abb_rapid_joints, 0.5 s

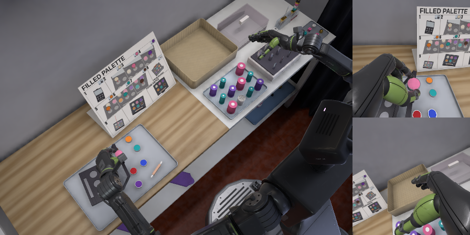R joints 17 70 2 119 -110 54 -95, 504 -305 295, 41 75 -52, 86 -51 -7, 96, tips 15 -12 123, 21 106 124, 4 106 125, -13 107 122, -28 104 102. L joints 37 68 -24 83 94 -56 23, 551 409 186, 13 -61 -78, -98 -21 0, 14, tips 15 -28 124, 15 -68 125, 6 -45 63, -10 -43 56, -22 -42 50. Torso joints 385. Base. Camera 72 558 1378, 33 -32 -89, -67 -74 1
T_ROB_R: MoveAbsJ [16.6,70.1,2.1,119.0,-110.1,53.9,-95.2], vmax, fine, tool0;
T_ROB_R: g_MoveTo 96.0;
T_ROB_R: Set_thumb [14.9,-12.0,123.1];
T_ROB_R: Set_index [21.1,105.6,124.2];
T_ROB_R: Set_middle [3.9,106.3,125.3];
T_ROB_R: Set_ring [-12.6,106.7,121.6];
T_ROB_R: Set_little [-28.2,104.4,102.2];
T_ROB_L: MoveAbsJ [37.5,68.0,-24.4,83.0,94.2,-56.0,23.4], vmax, fine, tool0;
T_ROB_L: g_MoveTo 13.5;
T_ROB_L: Set_thumb [15.1,-27.9,124.4];
T_ROB_L: Set_index [15.4,-68.1,125.5];
T_ROB_L: Set_middle [6.5,-44.7,62.7];
T_ROB_L: Set_ring [-10.5,-42.5,55.7];
T_ROB_L: Set_little [-22.0,-42.1,50.3];
Set_torso [385.0];
Set_base [0.0,0.0,0.0];

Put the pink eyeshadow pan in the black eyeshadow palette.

T_ROB_L: MoveAbsJ [38.3,60.4,-21.4,57.0,100.8,-60.1,-3.6], vmax, fine, tool0;
T_ROB_L: g_MoveTo 0.0;
T_ROB_L: Set_thumb [16.2,-40.2,121.3];
T_ROB_L: Set_index [17.2,-55.1,122.4];
T_ROB_L: Set_middle [6.5,-44.2,63.0];
T_ROB_L: Set_ring [-10.7,-42.8,55.5];
T_ROB_L: Set_little [-21.6,-42.1,50.3];
Set_base [0.0,0.2,0.0];
